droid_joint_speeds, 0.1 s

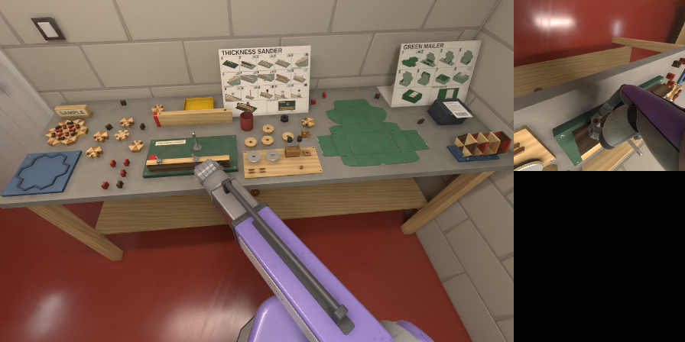R joints -55 81 96 -17 -44 -84, 510 529 44, 88 -4 -47, -31 70 -64, 0, tips 18 35 122, 17 61 122, 7 32 70, -8 28 65, -17 31 56. Torso joints 649. Base. Camera 25 198 780, 57 20 -80, 33 -94 0

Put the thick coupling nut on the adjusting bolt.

[0.00, 0.01, 0.009, 0.00, -0.01, 0.00, 1.00, 0.000, 0.000, 0.000, 0.000, 0.000, 0.000, 0.000, 0.000, 0.000, 0.000, 0.000, 0.000, 0.000, 0.000, 0.000, 0.000, 0.000, 0.000, 0.00]
